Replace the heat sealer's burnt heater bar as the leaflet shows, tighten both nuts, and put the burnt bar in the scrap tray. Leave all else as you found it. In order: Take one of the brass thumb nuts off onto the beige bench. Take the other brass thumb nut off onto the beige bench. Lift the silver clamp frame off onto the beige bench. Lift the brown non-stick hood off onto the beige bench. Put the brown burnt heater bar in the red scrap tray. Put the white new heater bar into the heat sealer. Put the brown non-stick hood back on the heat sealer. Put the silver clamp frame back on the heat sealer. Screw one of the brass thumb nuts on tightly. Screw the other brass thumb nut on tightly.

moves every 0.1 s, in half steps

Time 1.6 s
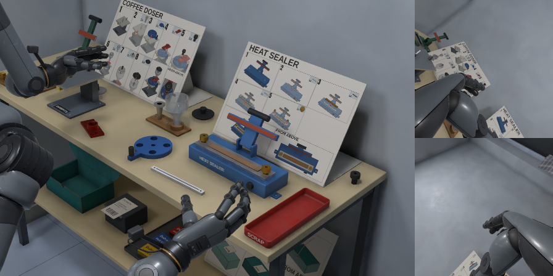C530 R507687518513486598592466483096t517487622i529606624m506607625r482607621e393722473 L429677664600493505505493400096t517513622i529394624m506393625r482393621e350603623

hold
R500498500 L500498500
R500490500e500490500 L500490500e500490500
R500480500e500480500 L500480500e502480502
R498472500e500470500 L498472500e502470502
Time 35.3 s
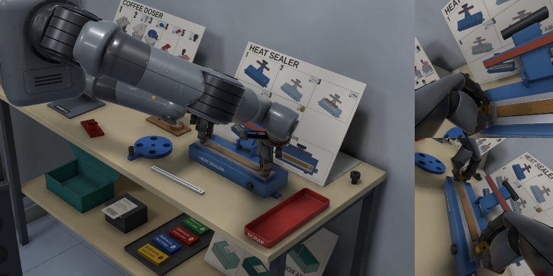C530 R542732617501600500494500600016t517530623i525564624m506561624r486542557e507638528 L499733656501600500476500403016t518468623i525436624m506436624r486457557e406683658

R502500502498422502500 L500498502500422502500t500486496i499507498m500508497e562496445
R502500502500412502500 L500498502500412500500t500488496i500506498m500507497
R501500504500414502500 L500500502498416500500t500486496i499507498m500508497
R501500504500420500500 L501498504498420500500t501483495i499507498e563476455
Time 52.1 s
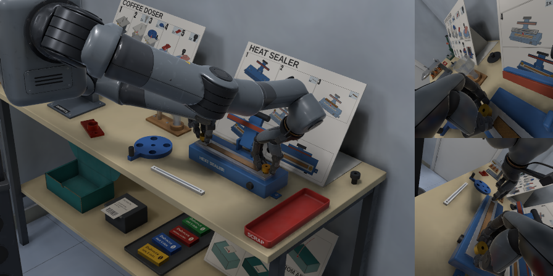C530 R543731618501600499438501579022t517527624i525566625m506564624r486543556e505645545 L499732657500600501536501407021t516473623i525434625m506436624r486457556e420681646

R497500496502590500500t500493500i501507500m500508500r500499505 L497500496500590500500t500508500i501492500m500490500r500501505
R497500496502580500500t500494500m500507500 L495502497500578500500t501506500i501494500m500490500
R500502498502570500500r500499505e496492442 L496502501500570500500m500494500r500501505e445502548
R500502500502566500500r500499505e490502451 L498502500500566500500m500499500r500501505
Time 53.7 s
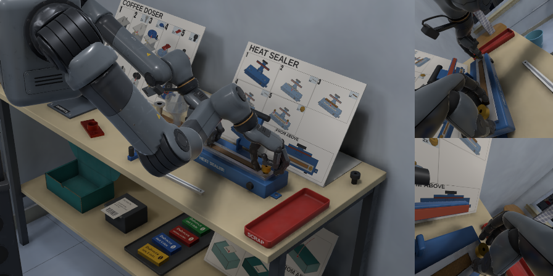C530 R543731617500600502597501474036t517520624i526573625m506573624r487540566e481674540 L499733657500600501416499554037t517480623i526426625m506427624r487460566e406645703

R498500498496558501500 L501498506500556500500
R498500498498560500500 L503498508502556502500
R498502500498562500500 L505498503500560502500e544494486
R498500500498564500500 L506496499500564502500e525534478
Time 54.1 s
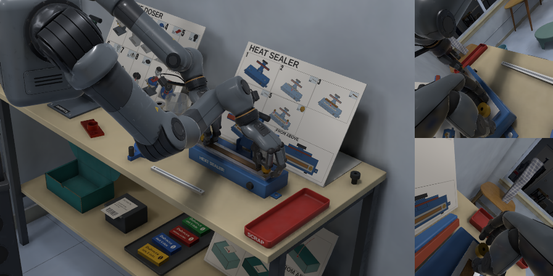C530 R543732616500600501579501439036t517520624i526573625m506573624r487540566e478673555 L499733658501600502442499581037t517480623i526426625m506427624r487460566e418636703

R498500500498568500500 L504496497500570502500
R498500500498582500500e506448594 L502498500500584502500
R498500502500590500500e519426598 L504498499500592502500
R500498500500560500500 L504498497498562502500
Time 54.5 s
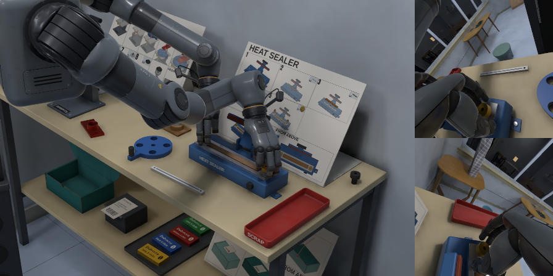C530 R542732617500600501525501403036t517520624i526573625m506573624r487540566e480662574 L500732658501600501505499600037t517480623i526426625m506427624r487460566e428642695

R500498498498520500500
L500496498
R496496499500500500500
R500498500 L500498500
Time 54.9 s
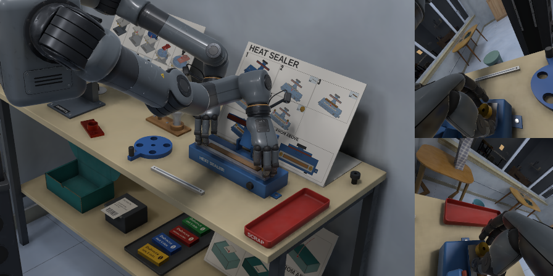C530 R542732617500600500516500401036t517520624i526573625m506573624r487540566e480660577 L500732657501600500514500599037t517480623i526426625m506427624r487460566e430642694

hold
hold
Rt500503500i500497500m500498500 Lt500498500i500504499m500503500
Rt500509500i499492500m500492500 Lt500492500i499510499m500508500
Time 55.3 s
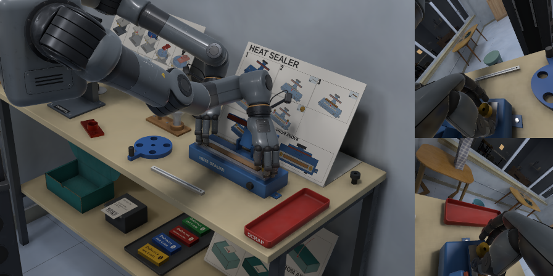C530 R543732617500600500515500401035t517521624i526572625m506572624r487540566e480659578 L500732657500600500514500599036t517480623i526427625m506427624r487460566e430642694

Rt499512500i499489500m500489500 Lt500489500i499512500m500512500
Rt500505499i500498499m500498499 Lt500499500i500499500m500501500
Rt501511497i500496498m500497498r500500497 Lt500494499i500502499m500502499r500500499
Rt502518494i499493497m500495497 Lt501487496i500506497m500504497r500500497
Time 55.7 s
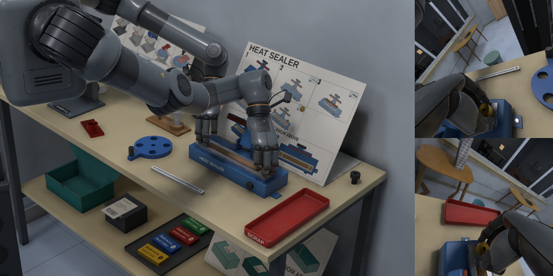C530 R542732617500600500516500401020t517529623i525565624m506565623r487540566e480659578 L500732657500600500514500599023t517473623i525433624m506434624r487460566e430642694

R500500498500494500500t502519494m500493498r500500497 L500500500500494500500t502479494i499512497m500510496
R502500498500460500500i499492498m500493498r500500497 L500500498500462500500r500500497
R503500495500426500500r500500497e504558406 L498498498500426500500t502485496i499510498m500506499r500500497
R501500496500416500500m500492497r500500497 L497498496500416500500t502489497i499508498m500503499
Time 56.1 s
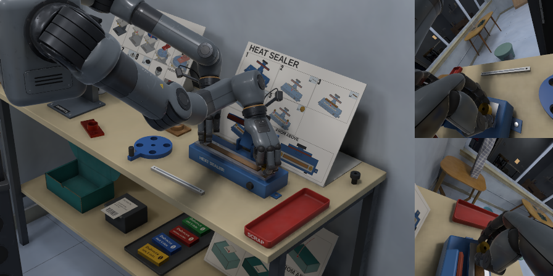C530 R543732617500600500543500410017t517530623i525563623m506564623r487540561e480666568 L500732658500600501485499599016t516469623i525435624m506438623r487460562e424641698

R501500496500420500500t502518494r500500497 L498500498500420500500t502486496i499509498m500505499r500500497
R501502496500422500500m500493498 L498502498498424500500t503484495i499510497m500506498
R501502496500428500500r500501498e516508414 L497500496498428498500t503483494r500499497e448506515
R503500493500432500500 L497500494498434498500t503481494i499512497m500508497
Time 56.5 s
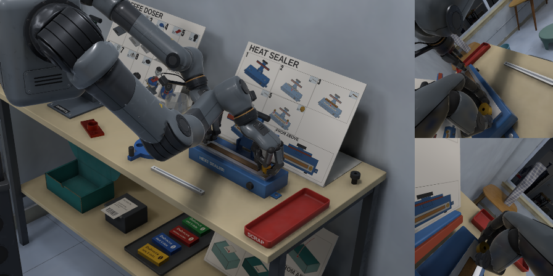C530 R542732617500600500582500443016t517530623i525563624m506563623r487540559e482671549 L500732658499600501438499579016t516469623i525435624m506438624r487459559e413639703

R505502493500434500500 L497500492498436498500r500499498e434558491
R505502495500426500500r500501499 L499500492500428500500
R505500495500418500500 L499500492500418500500
R505500495500412502500e527466420 L499500492500410498500t506481494r500499499
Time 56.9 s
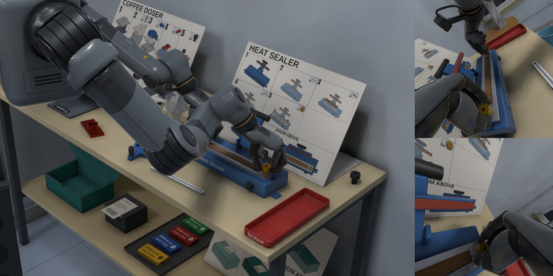C530 R542731617500600500600500500017t517530623i525562623m506563623r487542557e486669533 L499732658499600500404499529016t514469623i525436625m506438624r487458557e399655698

R505502495500402502500 L499498494500402498500
R505502495500398502500 L499498494500398500500e481590410
R503500495502396502500e547428456 L501500494500396500500
R504502497502406502500 L501500494502404500500
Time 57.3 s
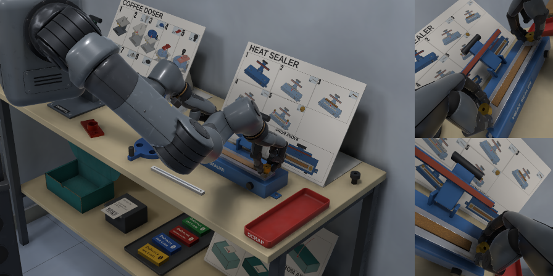C530 R542731617500600499572501569016t518530623i525562624m506563623r487542557e494657519 L499732657500600500410500456016t516469623i525435625m506438624r486457556e393674680

R504502497502424500500 L501498496502422500500
R504500497500436500500 L501498496500436500500e533528442
R504502497500438502500 L501498496500440500500
R506502497500444502500 L502498498500444502500
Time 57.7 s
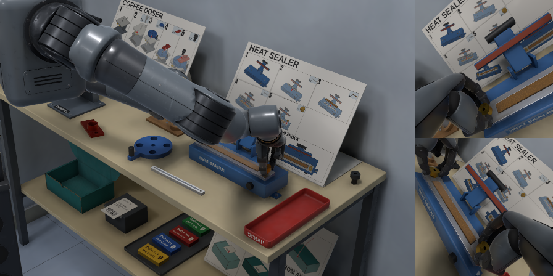C530 R542731617500600500527500596016t518530623i525563624m506563623r487542557e504641522 L499732657501600500445501416016t517469623i525435625m506438624r486457556e399682666

R508500497500450500500 L502498498500448502500
R506500499498450500500t500518494r500501499 L502498498500448502500
R504500501498446500500e492534528 L502498498500446502500e545500464
R505500503500430500500e483556541 L502498500500430500500
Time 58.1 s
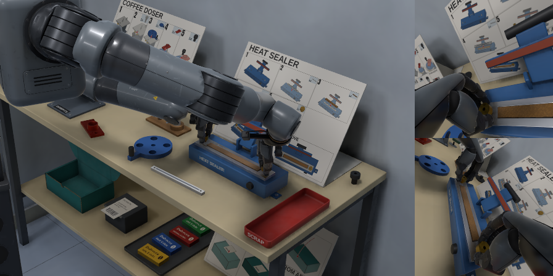C530 R542731617501600499489501599016t518531623i525563624m506563623r486543556e506639528 L499732657501600500482500402016t517469623i525435625m506438624r486457556e407683656

R504500501500414502500 L504498499498414500500
R503500504500412502500 L504498501498412502500
R503500504500416500500t499517495m500493497 L504498501498416502500e572478457
R501498506498430500500 L505496503500430500500e558476460
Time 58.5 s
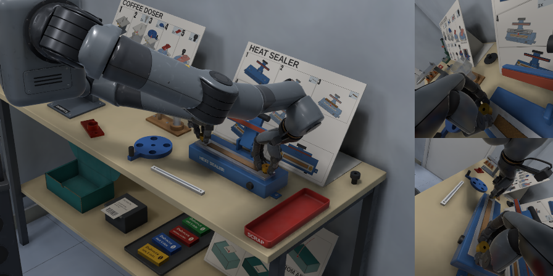C530 R542731617501600501432500574016t518531623i525564624m506564624r486543556e504645547 L499732656500600500544500410016t517470623i525436625m506438624r486457556e421680644

R499498506498460500500 L502498502500460500500
R499498504500486500500 L502498502
hold
hold
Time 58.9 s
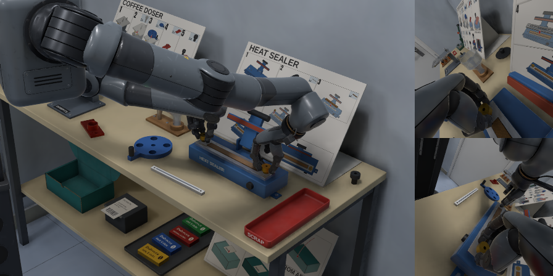C530 R542731617500600501420500560017t517530623i525563624m506564623r486543556e503644556 L499732656501600501559500419016t516470623i525436625m506438624r486457556e425679640

R499498506500504500500t500512497i500495499m500495499 L502498502500504500500t503487496i499508497m500505498
R499498506500508500500t500503500i500499500m500499500 L502498502500510500500t501497500i500502500m500501500e496502513
R499500504500518500500t500499500i500501500m500501500 L500498500500520502500t500501500i500499500m500499500e488506526
R501500504500534500500i500502500m500502500 L500498500500534502500t500501500i500499500m500498500
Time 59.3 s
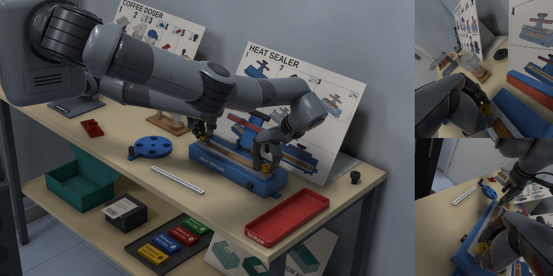C530 R542731617500600500425500566019t517528624i525564624m506564624r486543556e504644552 L499732656500600501553501415019t516471624i525434625m506437624r486457556e423679643

R503502504500564500500t500499499i500502500m500502500 L500500500500564502500t500501500i500498500m500498500
R502502500500588500500t500499500i500502500m500503500e510490391 L500500498500590502500t500502500i500498500m500498500
R497500496502586500500t500493500i501506500m500506500r500499502 L495500497500586500500t500506500i501493500m500493500r500501502
R498498498502570500500i501507500r500499505e505472432 L493500497500570500500t500509500m500491500r500502506
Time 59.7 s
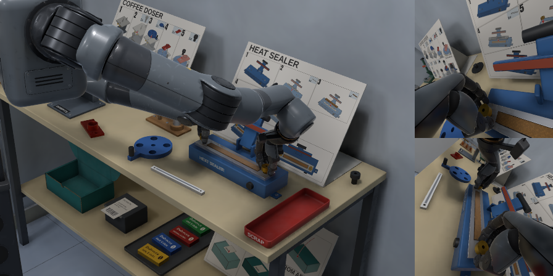C530 R543731617500600499471501596026t517526623i525568624m506568624r486543556e505643533 L499732656500600501500501400025t516474624i525431625m506433624r486458557e412683654

R500500498502562500500m500505501r500500506 L496502499500562500500t500506499m500493500r500503507
R504502499502560500500r500499505e509466470 L500502502500558500500t500502500r500501506
R502502500502554500500r500499505 L500502500500552500500r500500504
R498500498502550500500r500498504 L500500498500550500500r500500503
